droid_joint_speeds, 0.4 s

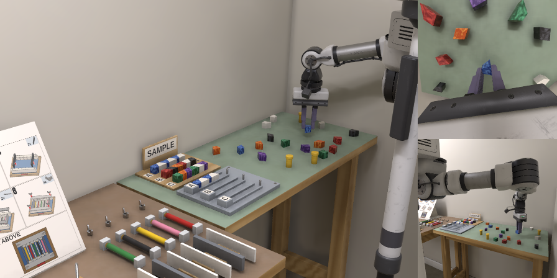R joints 69 96 -104 103 -87 75 -106, 715 -161 45, 0 -1 -100, 65 76 0, 19. Torso joints 627. Base. Camera -589 1162 701, 76 -54 -36, -57 -82 1

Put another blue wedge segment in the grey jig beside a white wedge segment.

[-0.20, 0.12, 0.09, 0.31, 0.10, 0.09, 0.73, 0.88, 0.000, 0.000, 0.000, 0.000]
